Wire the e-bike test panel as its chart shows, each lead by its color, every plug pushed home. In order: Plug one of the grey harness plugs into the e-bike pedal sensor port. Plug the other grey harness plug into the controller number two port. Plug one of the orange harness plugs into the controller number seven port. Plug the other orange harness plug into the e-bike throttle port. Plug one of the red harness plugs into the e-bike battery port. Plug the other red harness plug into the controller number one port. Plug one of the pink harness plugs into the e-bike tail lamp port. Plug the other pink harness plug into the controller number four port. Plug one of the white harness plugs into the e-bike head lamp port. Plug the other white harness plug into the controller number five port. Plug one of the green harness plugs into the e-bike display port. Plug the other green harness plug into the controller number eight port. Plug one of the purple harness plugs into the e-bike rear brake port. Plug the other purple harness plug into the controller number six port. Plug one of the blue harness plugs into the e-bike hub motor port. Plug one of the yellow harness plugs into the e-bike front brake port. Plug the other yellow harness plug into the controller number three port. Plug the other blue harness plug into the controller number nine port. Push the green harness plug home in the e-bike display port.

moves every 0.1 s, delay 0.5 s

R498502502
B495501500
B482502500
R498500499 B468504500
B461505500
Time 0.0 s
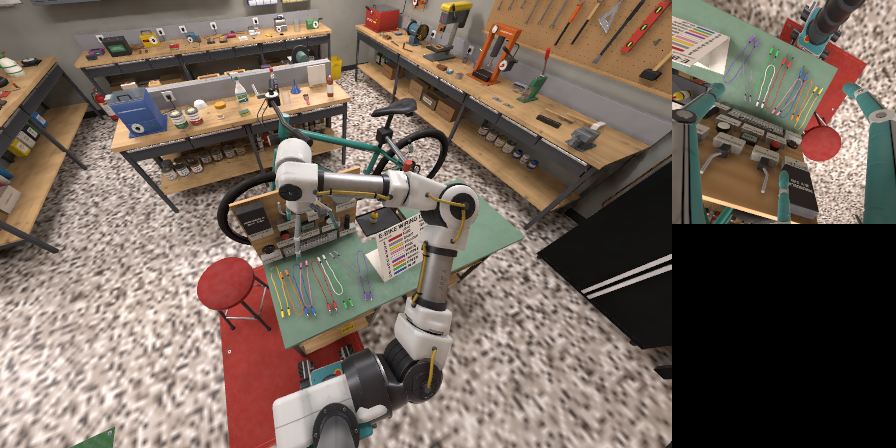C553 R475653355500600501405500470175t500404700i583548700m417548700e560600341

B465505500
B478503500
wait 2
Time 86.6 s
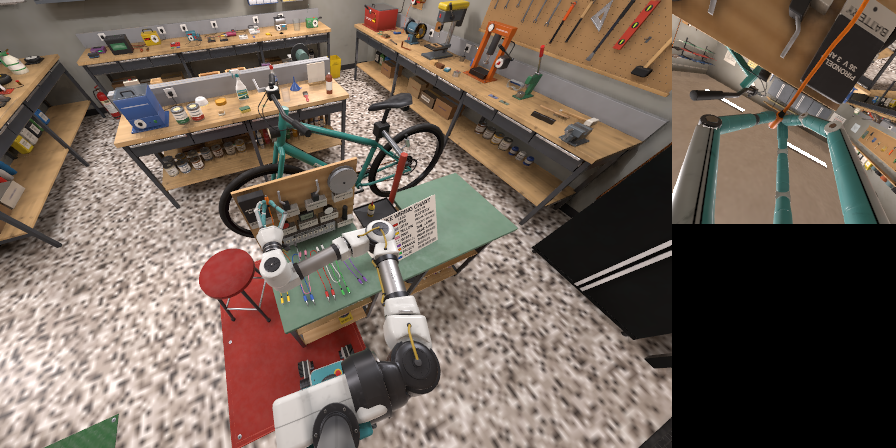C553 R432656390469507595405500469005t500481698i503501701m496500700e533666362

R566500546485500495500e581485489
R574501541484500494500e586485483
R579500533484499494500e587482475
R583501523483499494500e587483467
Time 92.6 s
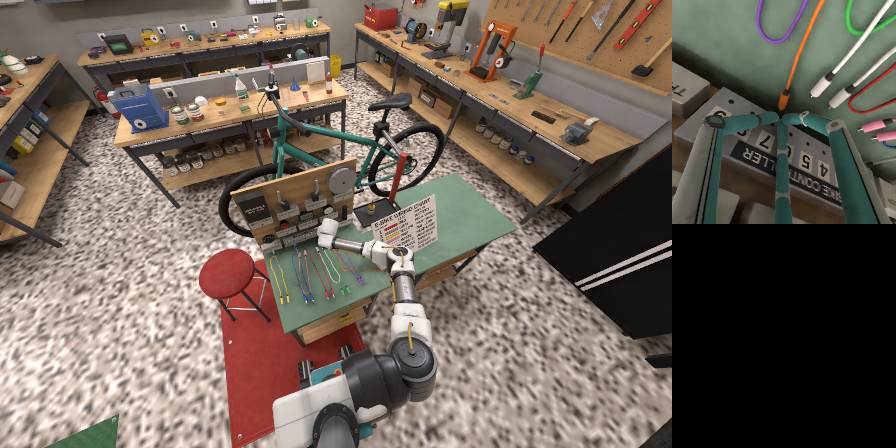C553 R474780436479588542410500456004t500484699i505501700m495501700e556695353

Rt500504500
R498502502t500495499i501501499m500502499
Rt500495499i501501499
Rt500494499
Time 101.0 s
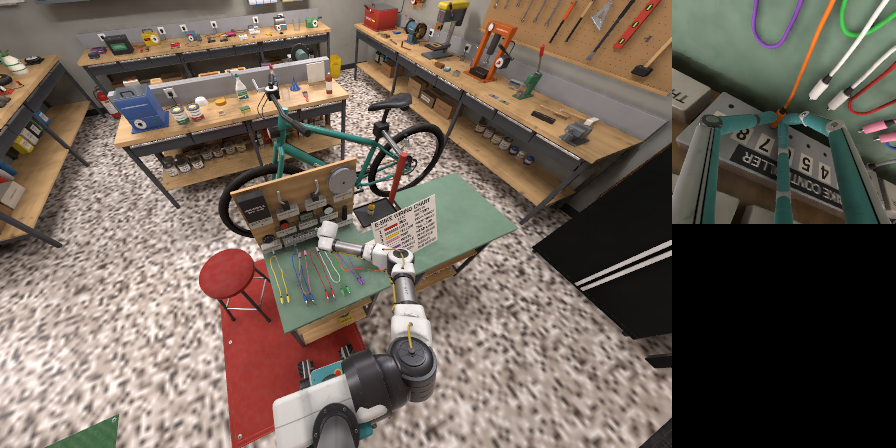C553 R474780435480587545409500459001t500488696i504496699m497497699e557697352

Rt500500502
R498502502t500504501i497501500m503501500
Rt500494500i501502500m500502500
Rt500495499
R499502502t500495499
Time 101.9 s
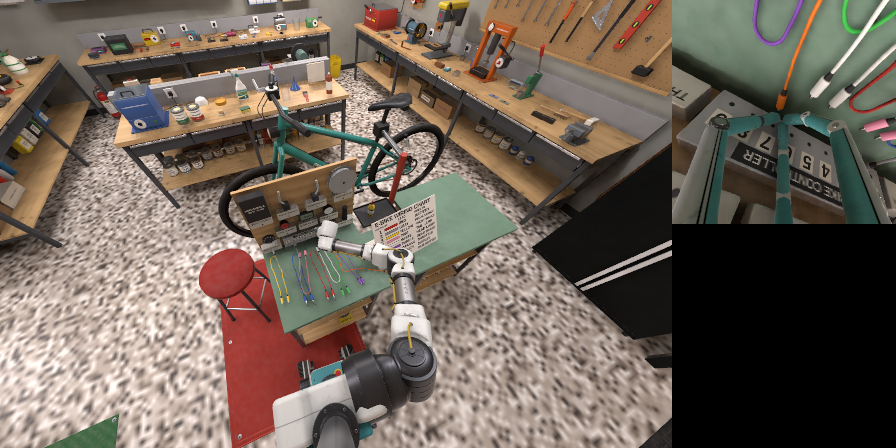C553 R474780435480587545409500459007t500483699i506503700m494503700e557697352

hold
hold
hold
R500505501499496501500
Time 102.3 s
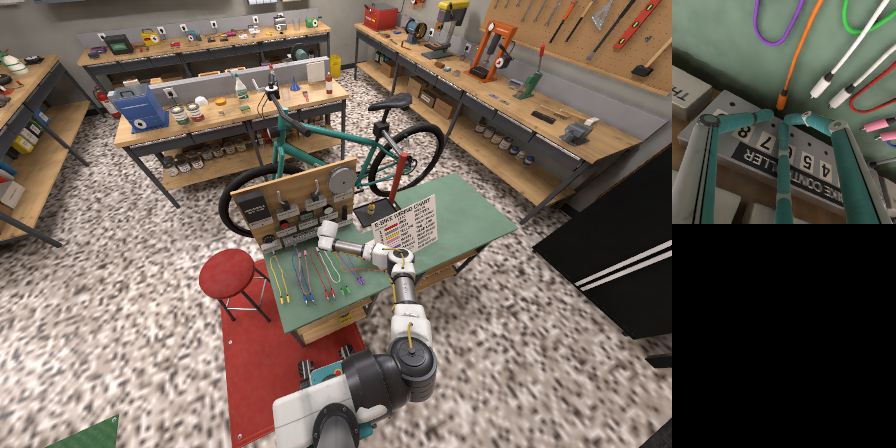C553 R474780435480587545409500459013t500474700i506503700m494503700e557697352

R503508500497491503500
R507513500495485505500
R509515500495482507500
R507516501496485506500
R504516501498490504500
R500515501
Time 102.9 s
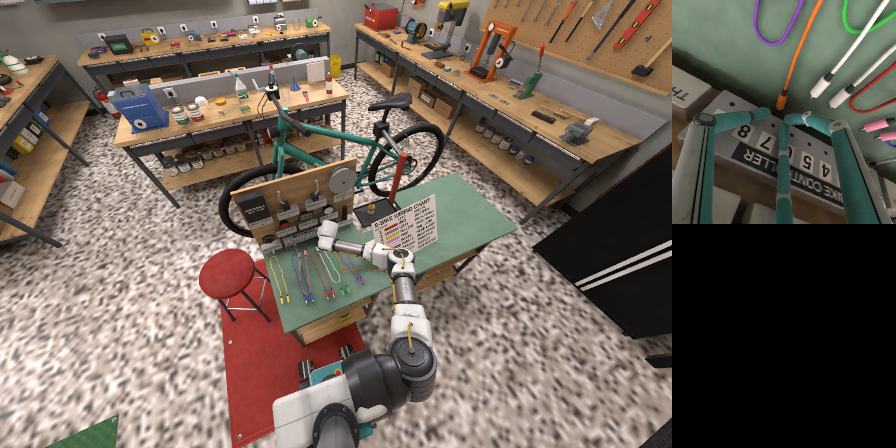C553 R475781435477587543410499456015t500471699i506503700m494503700e558697352

R499514502
R498510502
R499507502
hold
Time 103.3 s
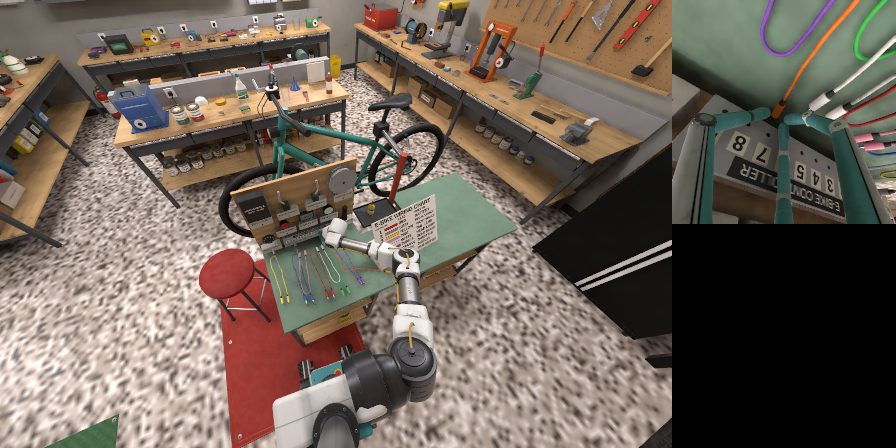C553 R476784434466587535419491442015t500471699i506503700m494503700e562696351

Rt500499500
Rt500498501
Rt500497501
Rt500504500i496498499m504498499
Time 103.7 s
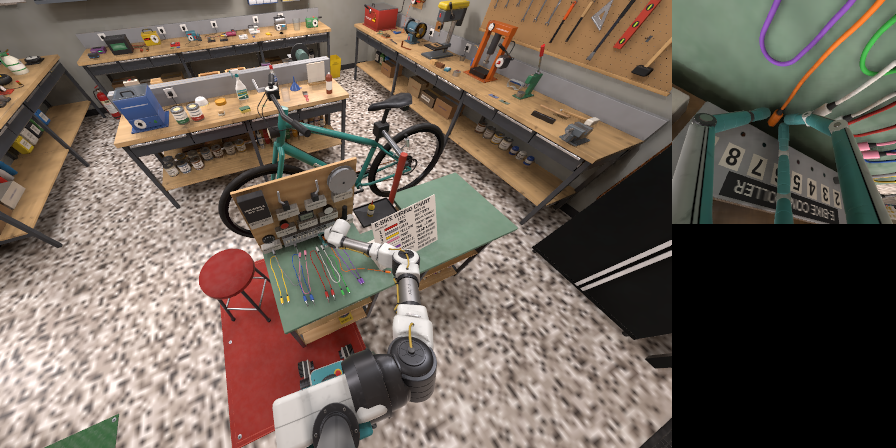C553 R476788434464587533421490440015t500472699i506503700m494503700e561697351

Rt500505500
R499505502t500505500i496498500m503499500
R499506502t500505500
Rt500505500
R498507502t500505500
R498508502t500503499i492496497m508496497
Rt500510497i483490492m517491492
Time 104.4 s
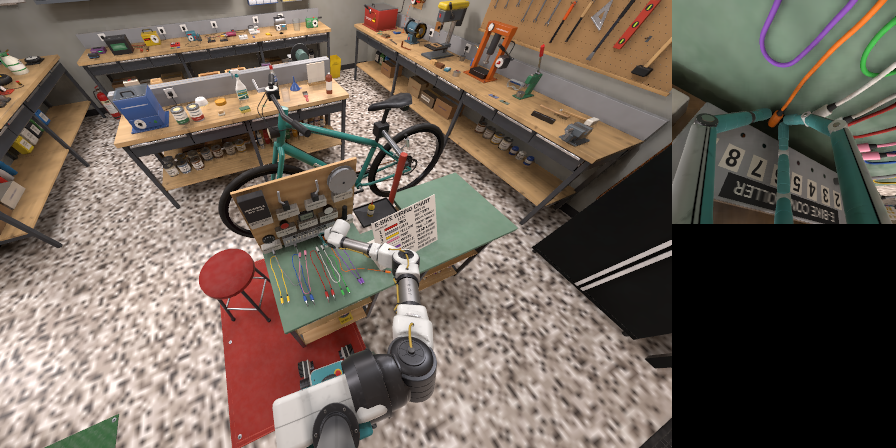C553 R476788434464587534421490440011t500475699i505502700m495502700e561697351

Rt500517494i475486487m526486487
Rt500518494i474486486m527486486
hold
hold
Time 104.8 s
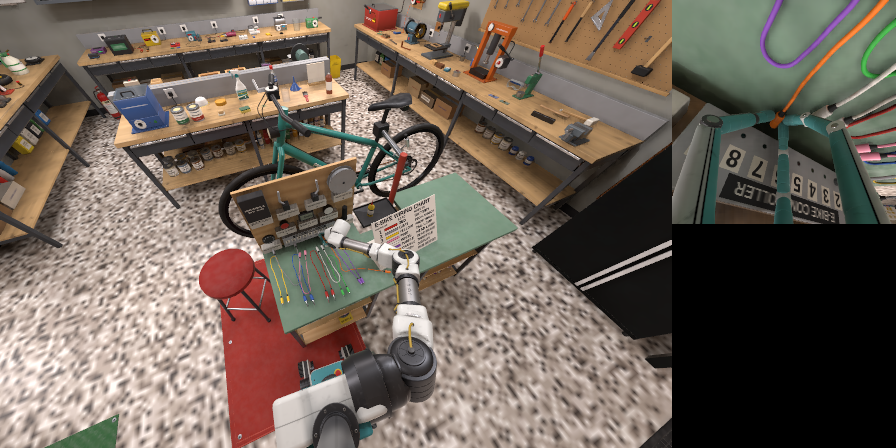C553 R477788434464587534421490440008t500479700i504502701m494502701e561698351

hold
hold
R498505501
R498503501
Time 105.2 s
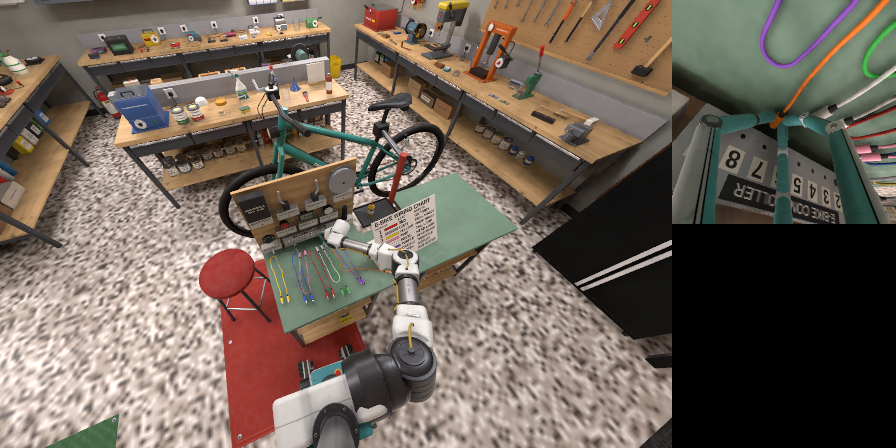C553 R476788434464587534421490440005t500481698i503501700m495501700e561698351

R499502502
R499502502
R499501502
R498499501t500511497i482490491m520491491
R497496499500504498500
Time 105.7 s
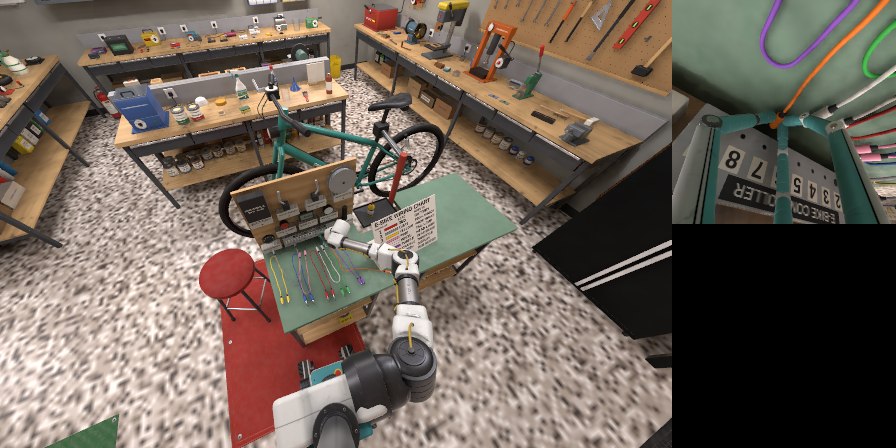C553 R476788434464587534421490440005t500481698i503501700m495501700e561698351

R494492496501509496500
R493487495503513494500
R493484496504515494500t500511497
R494485501504513495500
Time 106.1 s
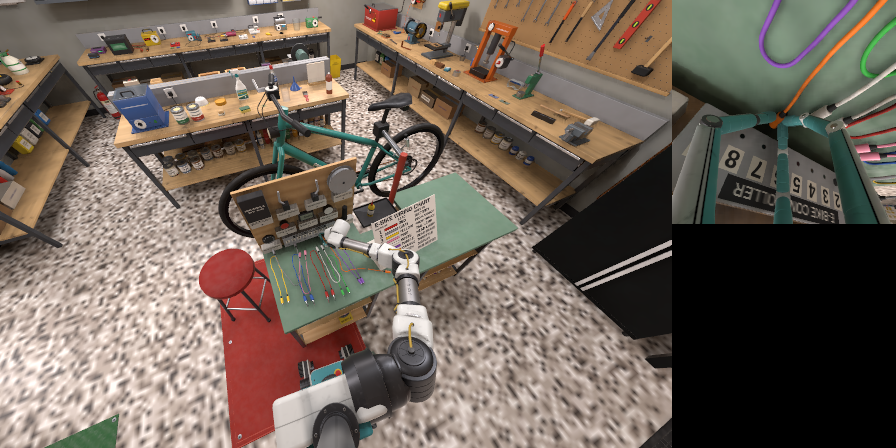C553 R476788434464587533421490440005t500481698i503501700m495500700e561698351

R495489504503510497500
R496494505
R497499504501502499500
R498501502
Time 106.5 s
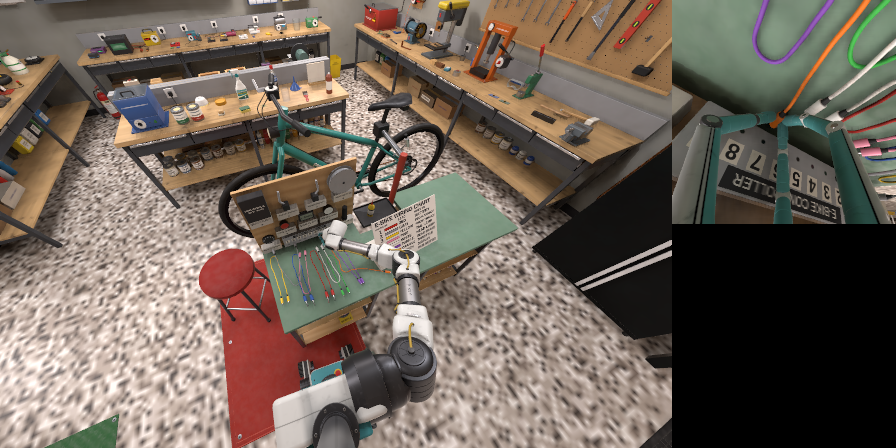C553 R476784432472588538415495448005t500481698i503502700m495501700e561698350

hold
hold
hold
R498504503
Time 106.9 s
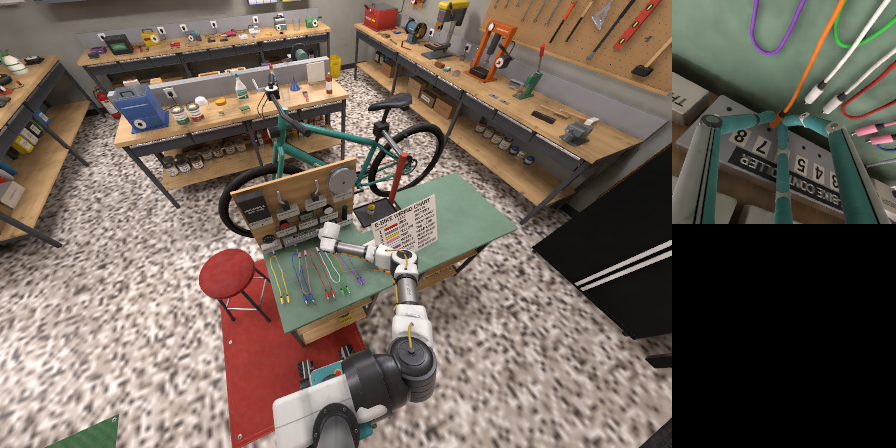C553 R475780433479587544409499458005t500481698i503501700m495501700e560698351

hold
R498504504
R497503505
R497503506
R496502506
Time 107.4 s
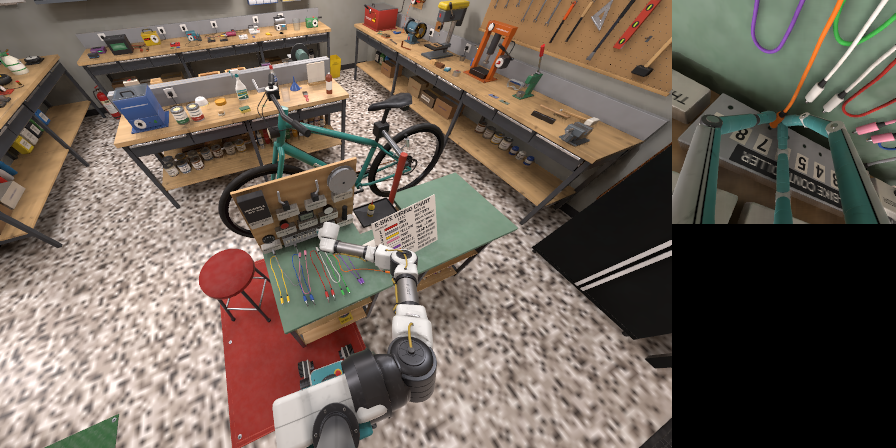C553 R475780433479587544409500458005t500481698i503501700m495501700e560698351

hold
Ri481490491
Rt500513496i479489489m522490489
Rt500515496i476487488m524488488
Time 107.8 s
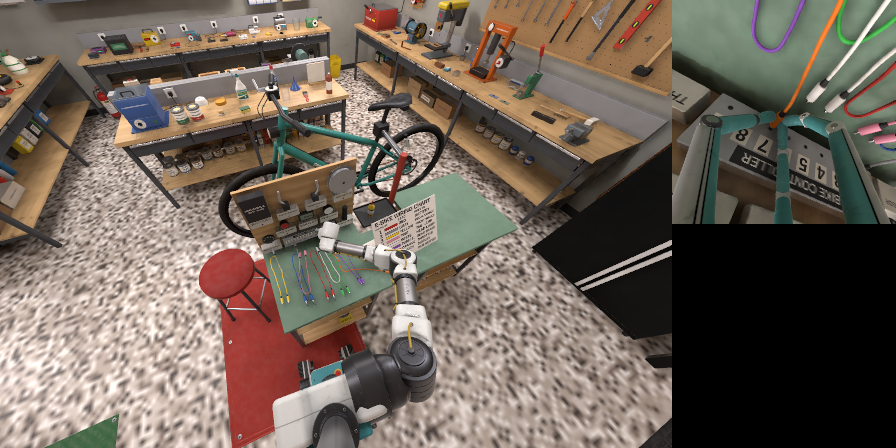C553 R475780434479587544409500458005t500481698i503501700m495501700e559698351

Rt500516494i474486486m526487486
hold
R499502502t500516495
R500502500
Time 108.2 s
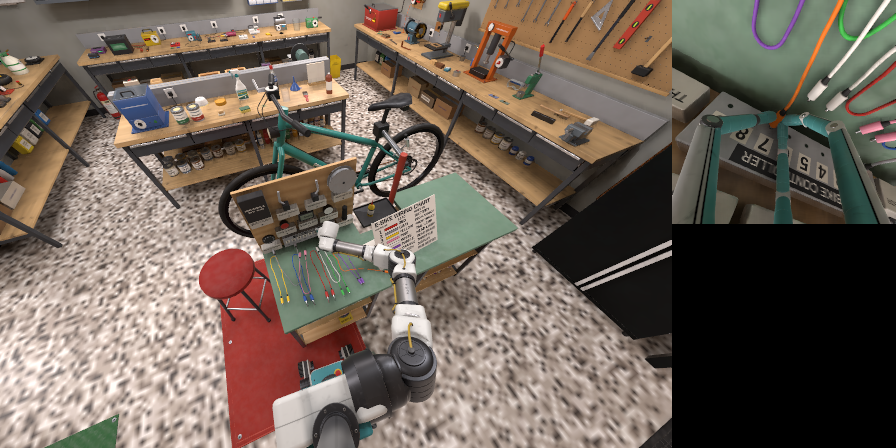C553 R475780434479587544409500458004t500482698i503501700m496500700e558698351

R500503499
R501503497t500509498i481490491m519491491
R501503497
hold
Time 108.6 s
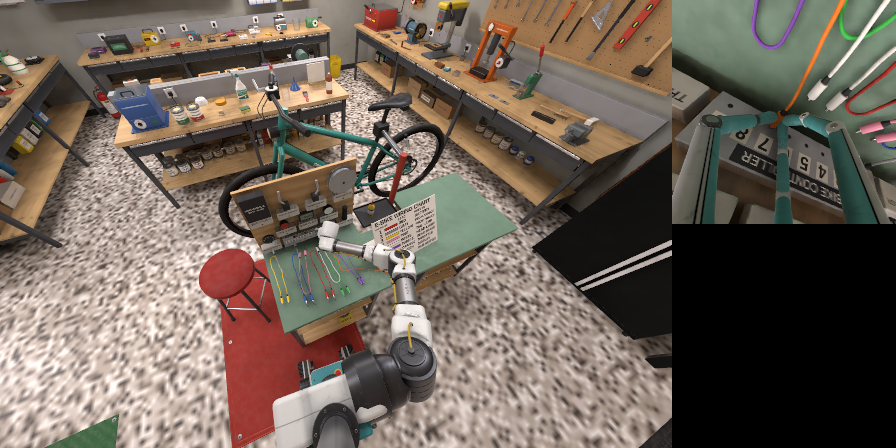C553 R475780434479587544409500458004t500482697i503501700m496500700e558698351

Rt500511497
hold
hold
R500505503498497502500
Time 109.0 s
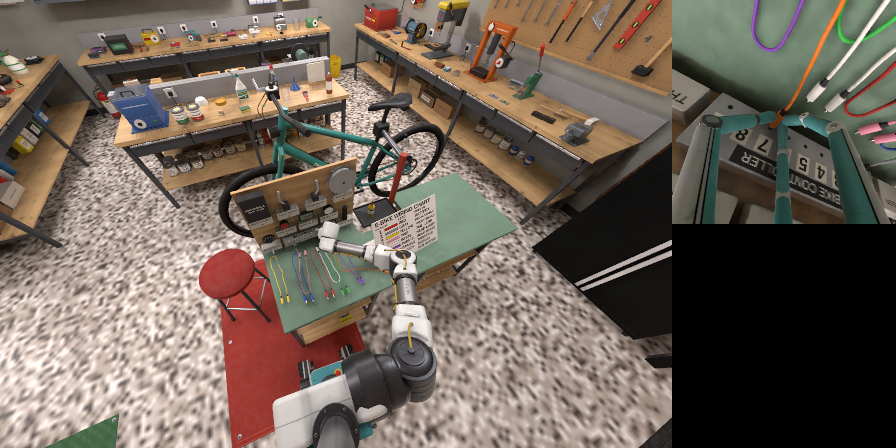C553 R475780433479587544409500458005t500481698i503501700m496500700e559698351

R502508503496493504500
R505513504494488507500
R506515504493486510500
R506515504494488509500e525491497
R503513504496492507500
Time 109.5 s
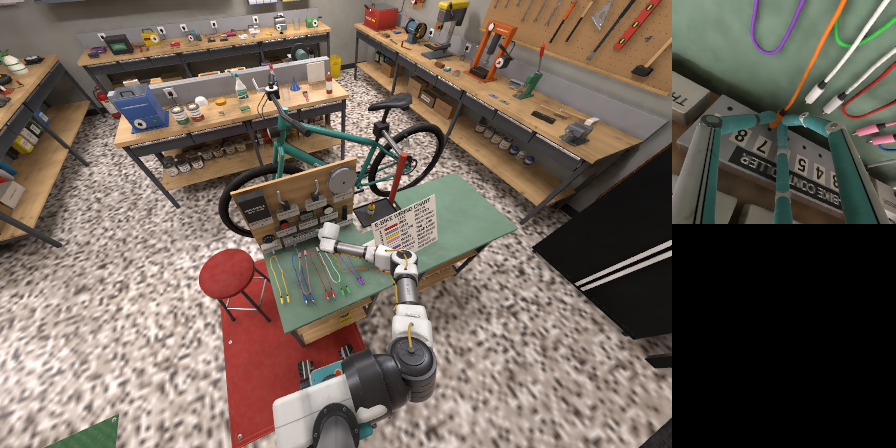C553 R475780433478587544410499457004t500481698i503501700m496500700e560698351

R501512503
R499511502499498501500
R499508502
hold
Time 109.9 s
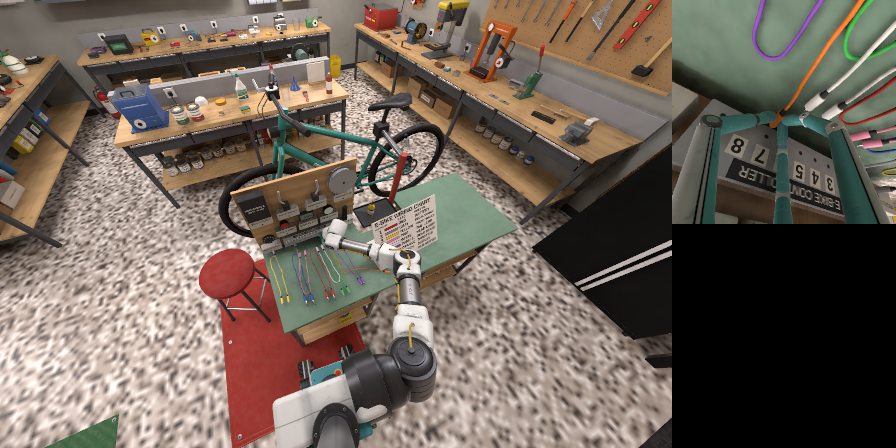C553 R477784433465587534417487445004t500481698i503501700m496500700e563697350

hold
hold
Rt500509498i483491492m518492492
Rt500506499i486493494m514494494
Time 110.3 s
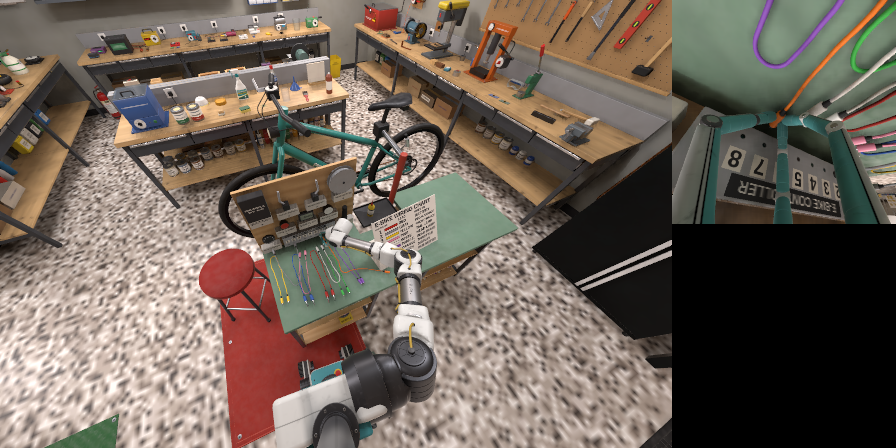C553 R477787432461587531420484443004t500481698i503501700m496500700e563697350

R499505502t500504499i489494495m512496495
R499506502t500504499i490495496m510497496
R499508503t500503500i491496497m509497497
R499509503i492496497m509498497
R499510502
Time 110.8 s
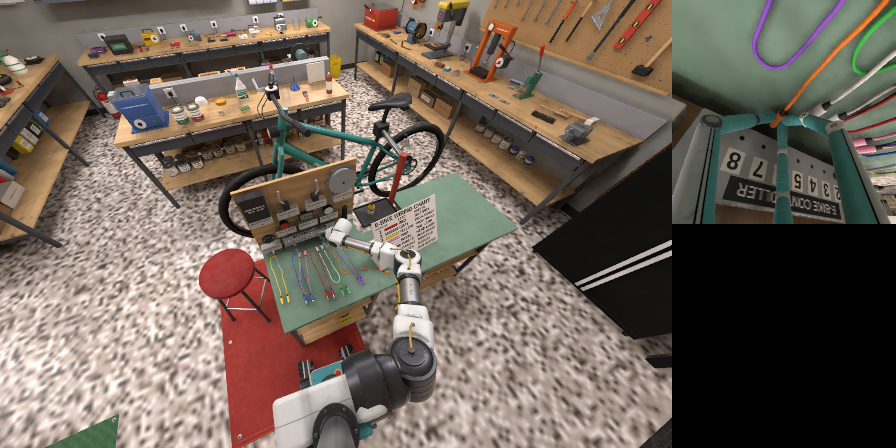C553 R477787432461587531420484442005t500481698i503501700m496500700e563697350

R499511502t500503499
hold
hold
Rt500502500
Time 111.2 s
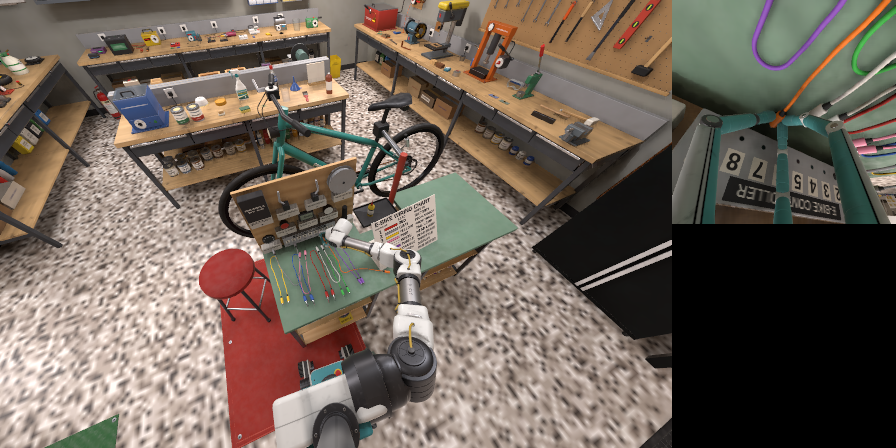C553 R477788433461587531420484442006t500480699i503502700m495500700e562697351

Rm509497497
hold
Ri493496497
hold
hold
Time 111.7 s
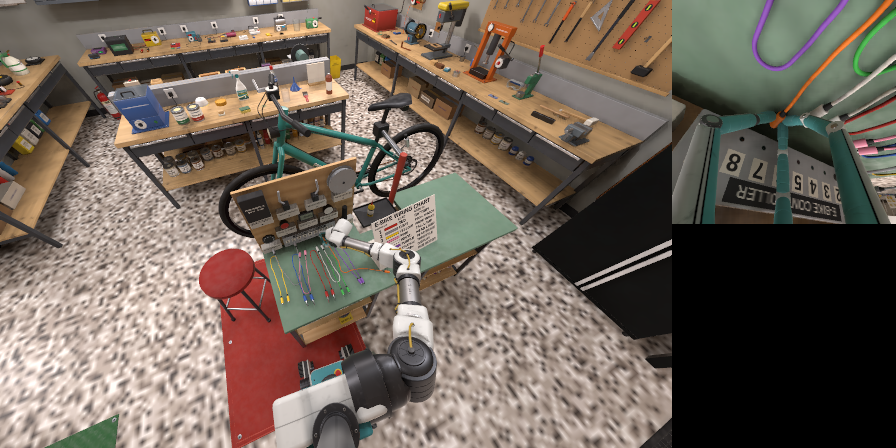C553 R477788434461586532420485442006t500481698i503502700m495501700e562697351

R499509502t500506499i488492494m513494494
R499508502t500511497i481488491m520490491
Rt500514496i478487489m524488489
R499507502
R499506502i478487489
R499505502
R499504502
R499503502
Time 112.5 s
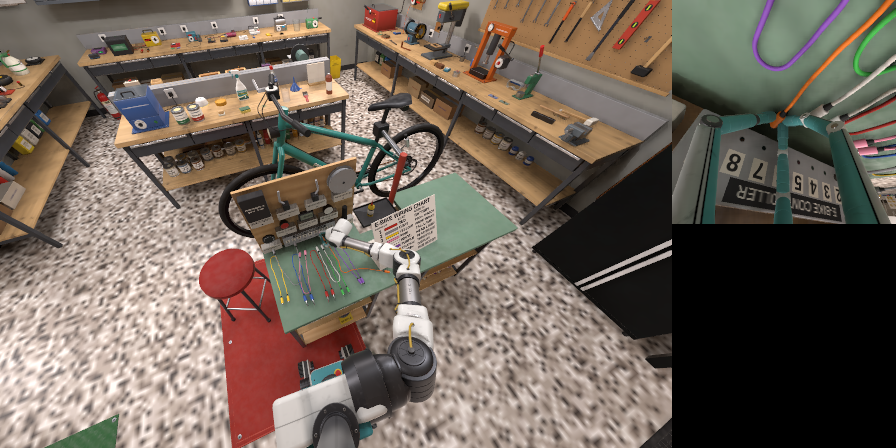C553 R477788434461586531420485442005t500482698i503502700m495501700e562697351

hold
R499501502
R499496501500501499500
R498490500501502498500t500511497i481489490m520491490
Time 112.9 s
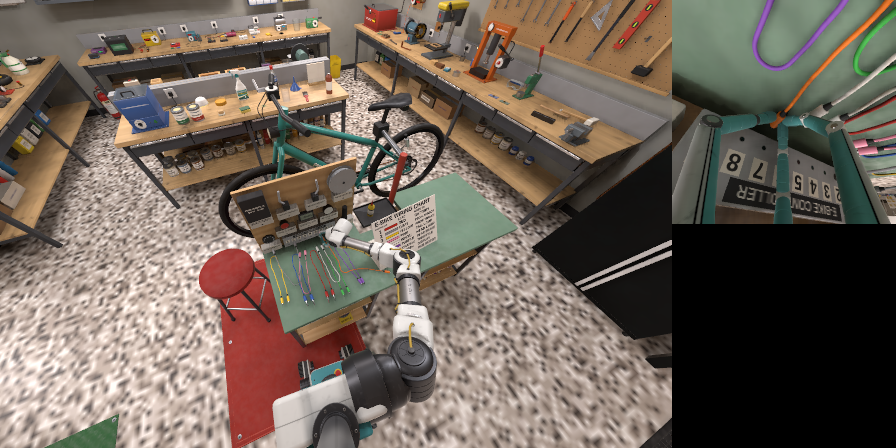C553 R477788433461587531420484442004t500482698i503502700m496501700e562697351

R496487494501504497500t500508498i484491492m517492492
R495489487502505497500
R494494480502506497500
R493498476502506497500i483491492
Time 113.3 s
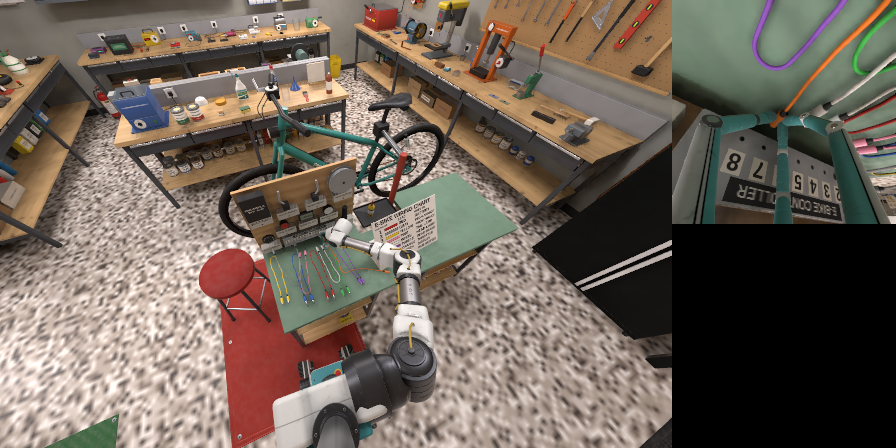C553 R477787432461587531420484443004t500482698i503501700m496500700e563697350

R492501475501505497500
R493503477501505497500
R495507484
R497510491
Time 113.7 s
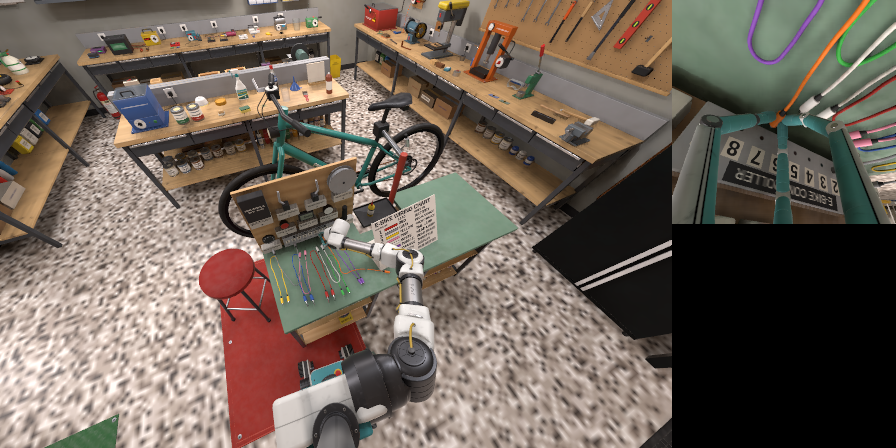C553 R476783429466587535416488447005t500481698i503501700m496500700e566696350

hold
R498506501
hold
hold
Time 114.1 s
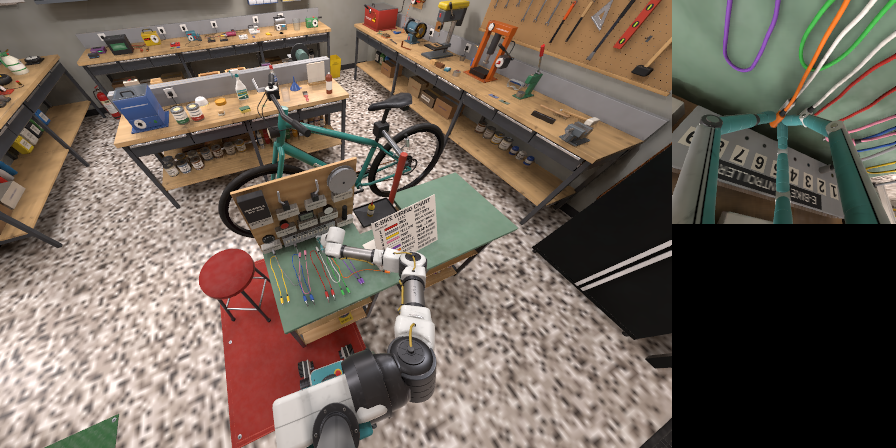C553 R475783420471588538413492452005t500481698i503501700m496500700e568699348

hold
hold
Rt500506498i487493494m514494494
R498503501t500504499i489494495m511496495
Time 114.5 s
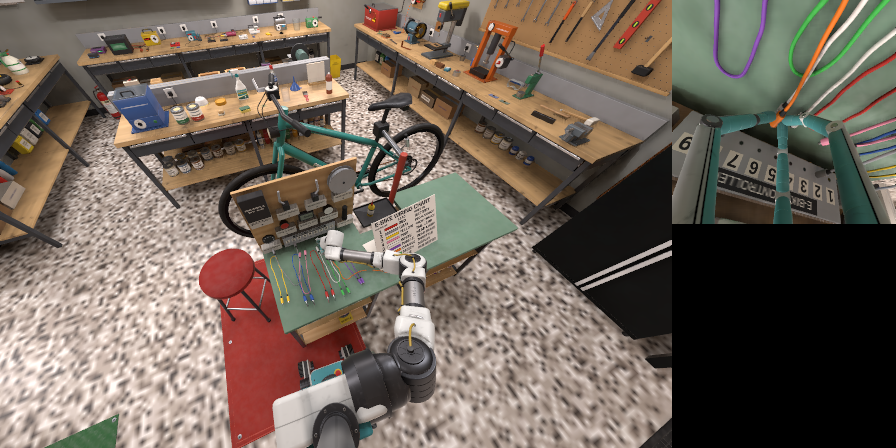C553 R475784420471588538413492452005t500481698i503501700m496500700e568700348

Rt500503500i490495496m510497496
Rt500503500i492496497m509498497
R499505501t500502500i493497497m508498497
R499506501
R499507501
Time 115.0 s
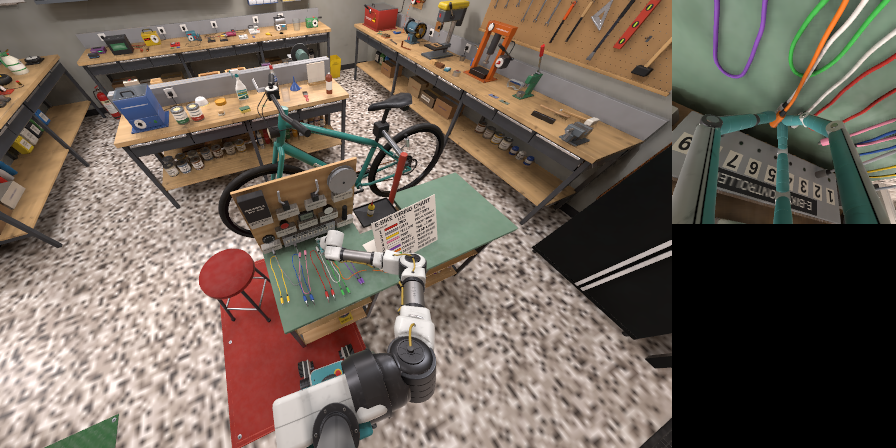C553 R475784420471588538413492452005t500480698i504501700m496500700e568700348

R500508500
hold
hold
hold
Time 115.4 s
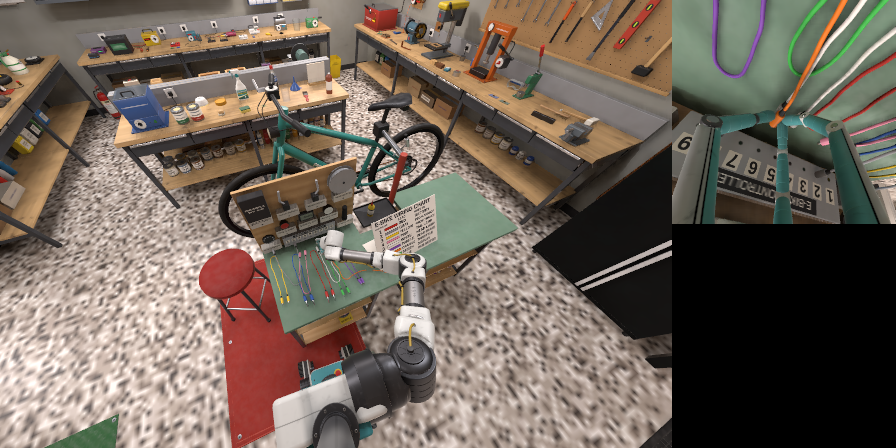C553 R474784420471588538413492452007t500479699i504501700m495500700e568700348

hold
Rm508498497
Rt500507498i488493495m514494495
Rt500514495i480489490m521490490
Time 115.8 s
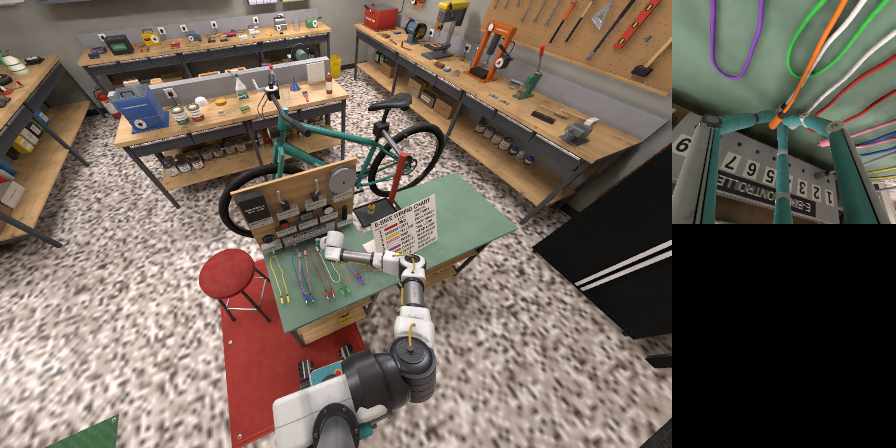C553 R474785419471588538413492452007t500479699i503502700m494501700e568700347

R499503501t500519493i475486486m527486486
Rt500518494i475486486
R499502502
R499501502t500511497i482490491m520490491
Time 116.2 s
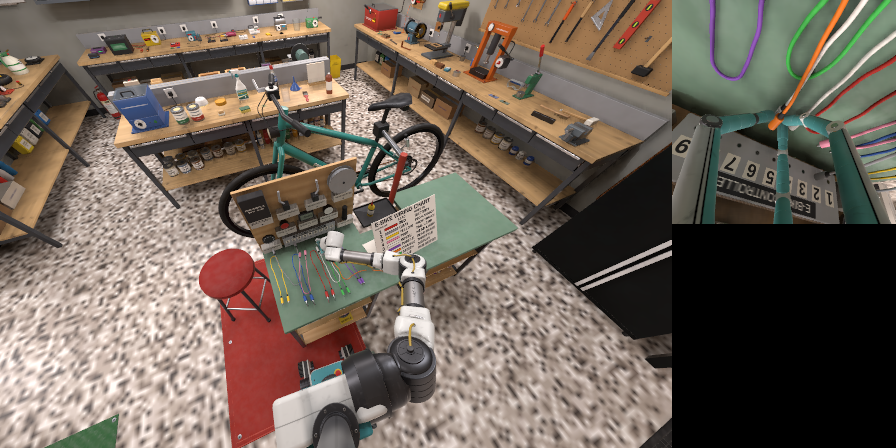C553 R474785419471588538413492452007t500479699i503501700m495501700e568700347

R499500502
hold
R498497502500500499500
R498493502501501499500
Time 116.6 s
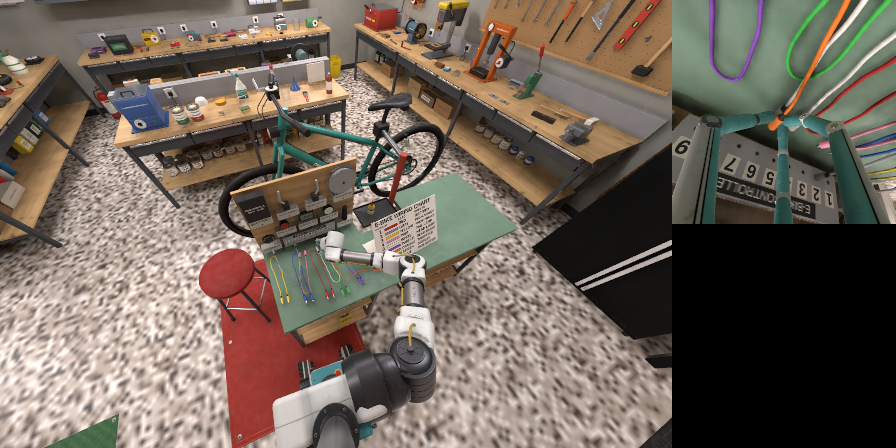C553 R475786419471588538413492452005t500481698i502501699m495501700e568700347

R498490505501502498500
R499490511501503497500
R499492518501503496500e503489504
R500496525502503496500e499490505
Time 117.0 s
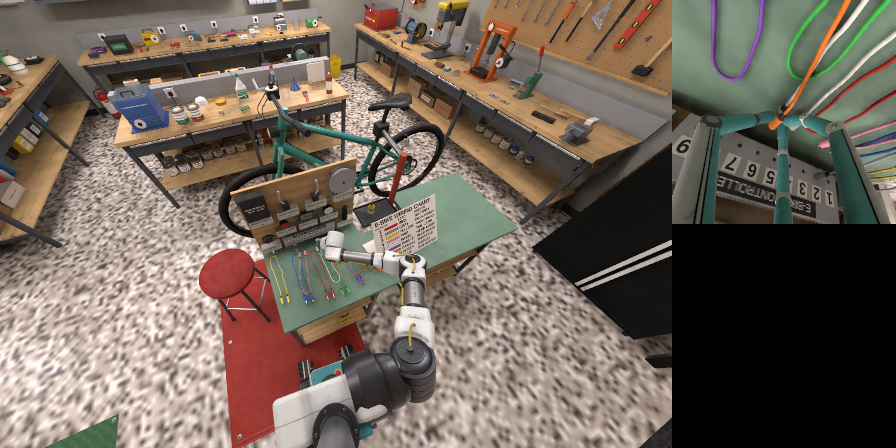C553 R475785419471588538413492452005t500481698i503502700m495501700e568700347

R500499527502503496500
R500501527502503497500
R499502523501503497500
R497504518
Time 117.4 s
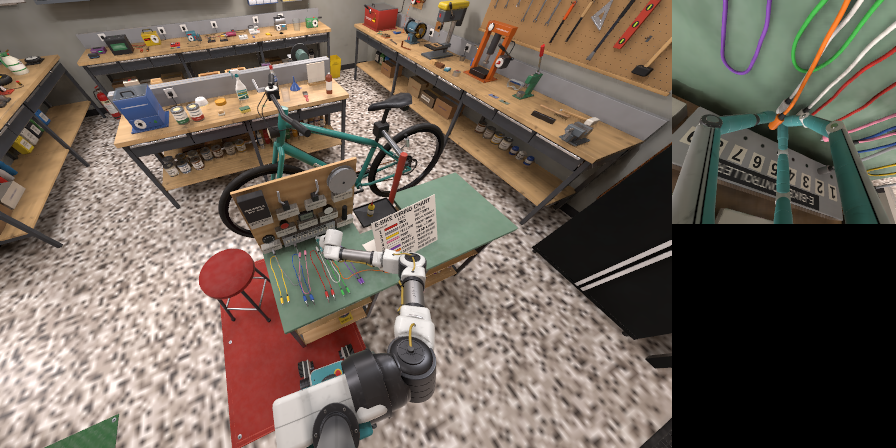C553 R475781422475588540411495454005t500481698i503502700m495501700e566698349

R497504512
R497503507
R498502504501500500500
hold
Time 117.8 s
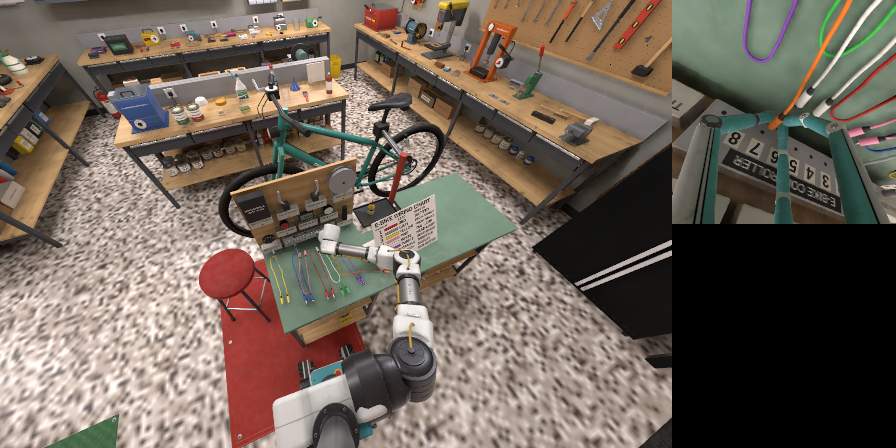C553 R476780431480588543409500457005t500481698i503502700m495501700e561697351

hold
hold
R499503502500497500500
R499503502501495501500
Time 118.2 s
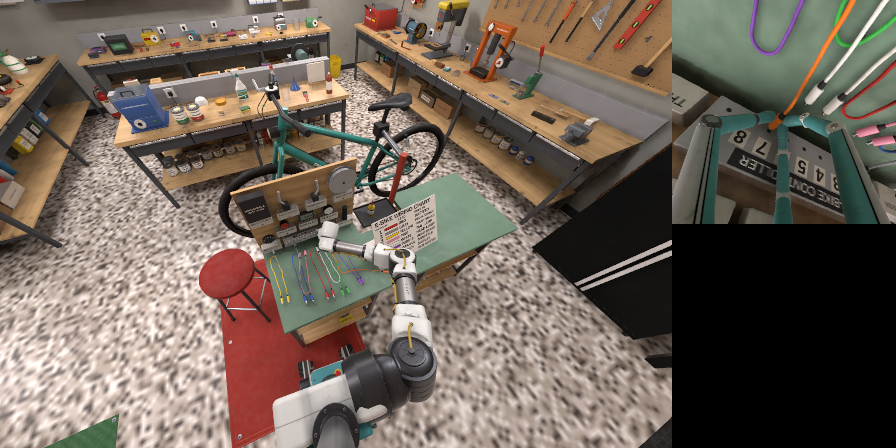C553 R475781433480588543409500458005t500481698i503502700m495501700e558697351

R499503503
R498503503
R497503505500499500500
R496503505
R497502505
